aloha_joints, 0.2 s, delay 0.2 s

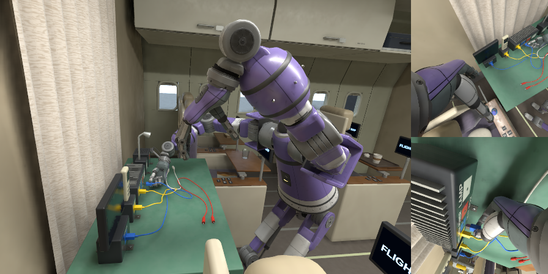R joints 113 72 -112 83 -27 35 -82, 585 -322 46, 64 77 -3, -3 -1 -100, 2, tips 15 34 124, 16 56 125, 7 45 63, -11 43 55. L joints 142 22 -59 40 84 -115 3, 568 190 416, -38 -2 -93, -85 40 34, 96, tips 15 12 123, 21 -106 124, 4 -106 125, -13 -107 122. Torso joints 398. Base. Camera 803 594 569, -46 -84 -29, -88 46 6
[2.483, 0.386, -1.026, 0.697, 1.457, -2.013, 0.060, 1.00, 0.015, 0.012, 0.123, 0.021, -0.106, 0.124, 0.004, -0.106, 0.125, -0.013, -0.107, 0.122, 1.981, 1.250, -1.958, 1.442, -0.475, 0.615, -1.439, 0.02, 0.015, 0.034, 0.124, 0.016, 0.056, 0.125, 0.007, 0.045, 0.063, -0.011, 0.043, 0.055, 0.398, 0.000, 0.000, 0.000]

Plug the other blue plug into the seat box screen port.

[2.483, 0.387, -1.026, 0.697, 1.458, -2.013, 0.061, 1.00, 0.015, 0.012, 0.123, 0.021, -0.106, 0.124, 0.004, -0.106, 0.125, -0.013, -0.107, 0.122, 1.979, 1.207, -1.954, 1.366, -0.475, 0.695, -1.447, 0.00, 0.017, 0.053, 0.117, 0.019, 0.037, 0.117, 0.006, 0.045, 0.063, -0.010, 0.042, 0.056, 0.398, 0.000, 0.000, 0.000]
